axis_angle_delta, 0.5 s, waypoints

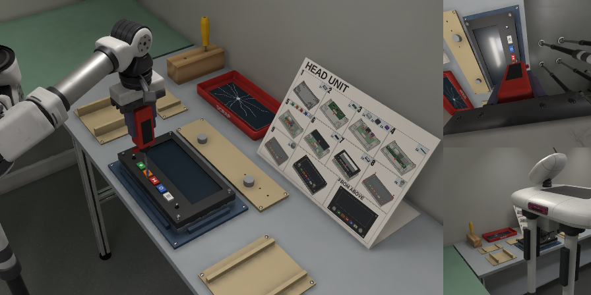R 483 -243 1090, 0 0 -100, -100 -6 0, 42. Base. Camera 99 -1079 1804, 45 61 -65, 81 -58 1

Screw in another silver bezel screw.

position: 0.0 -12.2 0.0; rotation: -0.09 -0.07 -0.99 3.1; gripper: 3.2
base: 0.0 0.0 0.0
